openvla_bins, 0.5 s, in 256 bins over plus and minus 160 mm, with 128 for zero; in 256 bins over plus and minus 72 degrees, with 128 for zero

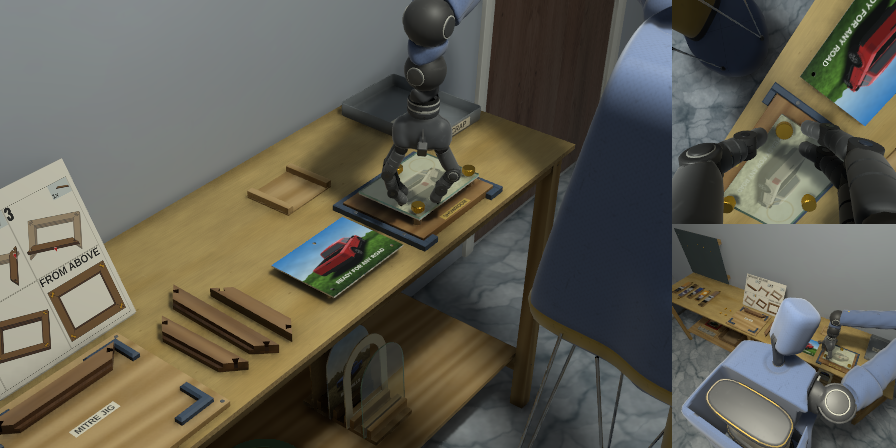R 160 -61 2164, 0 82 57, -99 -7 10, 41, tips 0 -33 177, 15 31 178, -15 31 178. Base. Camera 1253, 0 -83 -56

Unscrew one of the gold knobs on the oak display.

127 140 137 128 132 130 70 128 128 128 128 128 128 128 128 128 128 128 128
